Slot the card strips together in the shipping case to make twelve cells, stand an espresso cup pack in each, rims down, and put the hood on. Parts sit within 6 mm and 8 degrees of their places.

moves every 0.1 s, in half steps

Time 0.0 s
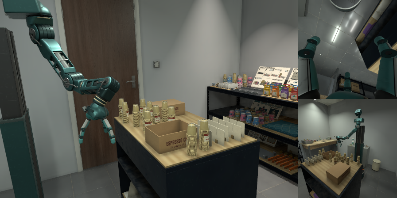C513 R444593477500600500592500540148t500416653i573542653m427542653e406533522

hold
R502504514500494500500t500506500i495497500m505497500
R505508535500486500500t500512500i490494500m510494500
R505514561498474501500t500511500i490494500m510494500
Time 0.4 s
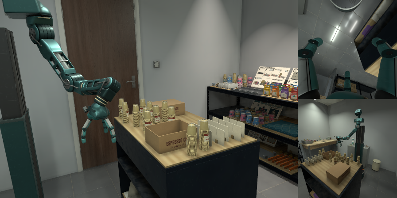C513 R445594482500600500589500546134t500425653i565538653m435538653e405535524

R505518581498466501500t500509500i491495500m509495500
R500518594498462501500t500506500i491495500m509495500
R497516597498462501500t500505500i491495500m509495500
R495514598501462502500t500505500i491495500m509495500
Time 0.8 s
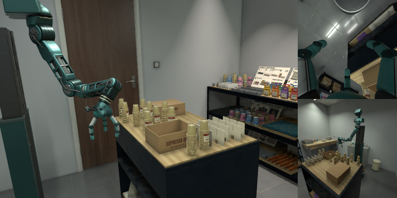C513 R445598501499600498573502568112t500433653i555531653m445532653e399544537

R493510597501460502500t500507500i491495500m509495500
R491508598500460500500t500508500i491495500m509495500
R490506601498462501500t500508500i490494500m510494500
R490504601498462501500t500508500i490494500m510494500
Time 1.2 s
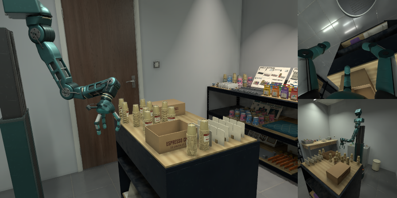C513 R444599522499600497552503586089t500442653i544525653m456525653e390550548

R488504602500462500500t500508500i490494500m510494500
R485504600502460499500t500508500i490494500m510494500
R484502599502460499500t500509500i489494500m511494500
R484502599500460500500t500512500i489494500m511494500
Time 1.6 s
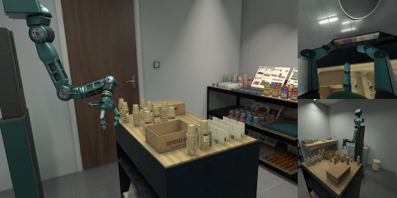C513 R441600540501600496528503596067t500451653i533519653m467519653e381553555

R484502599500462500500t500512500i489493500m511493500
R484500599500462500500t500513500i489494500m511494500
R482500598502462499500t500513499i494497499m506497499
R479498597502462499500t500513499i496498499m504498499
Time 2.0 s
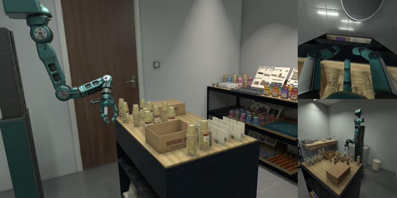C513 R437600563502600496498504600036t500469653i521512653m479512653e375554560

R477498597502460499500t500504499i494496498m506496498
R476496598500460500500t500511496i482490492m518490492
R476494598500462500500t500503500i500500501m500500501
R474492599502462499500t500507498i494497497m506497497
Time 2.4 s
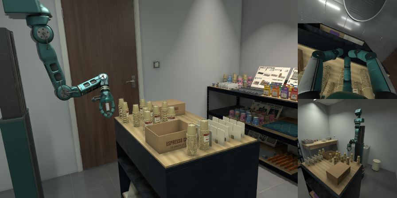C513 R432599584504600496470505595017t500478651i512507650m488507650e373554564

R471490602502462499500t500514495i488493492m512493492
R467486604500462500500t500499502i506503502m494503502
R464484608501462502500
R462484607501462502500
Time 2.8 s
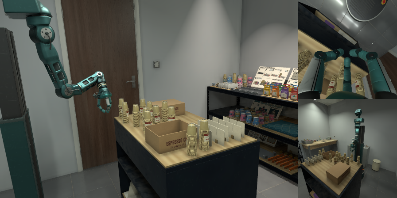C513 R426596606505600497445506583022t500479652i516509651m484509651e373553571

R460482607501462502500t500497501
R457480606500464500500
R456478604501464502500
R454476603501466502500
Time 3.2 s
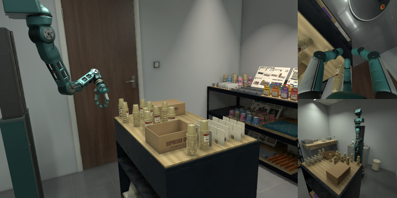C513 R417592628505600497425506566027t500478652i519511652m481511652e373550581

R454476603501466502500
R451474602500466500500
R450472601500466500500
R448470600501466502500
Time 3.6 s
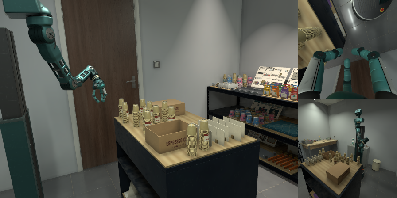C513 R407586649506600498411507546027t500478652i519511652m481511652e371545595

R448470595501468502500
R453472586500470500500
R457474571500474500500
R465478555501480502500
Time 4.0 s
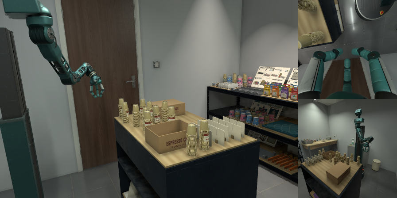C513 R397581666506600498404506527027t500478652i519511652m481511652e367537607

R475484537501486502500
R487490521500492500500
R495496509
hold
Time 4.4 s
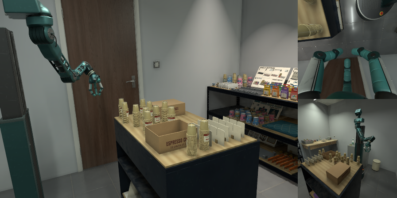C513 R394579670506600498403506522027t500478652i519511652m481511652e366534610

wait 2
B500500498
B500500493
B500500484
B500500476
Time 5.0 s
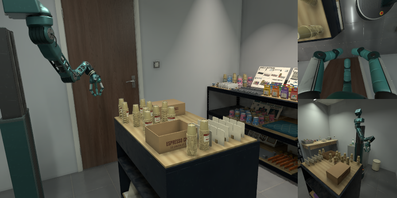C513 R397579669506600498403506524027t500478652i519511652m481511652e367534610

R503500497 B500500468
B500500461
B500500453
B500500447
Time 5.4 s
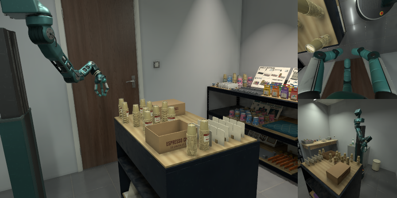C513 R408579663506600498406506532027t500478652i519511652m481511652e374535606

B500500440
R502500499 B500500435
B500500430
B500500426
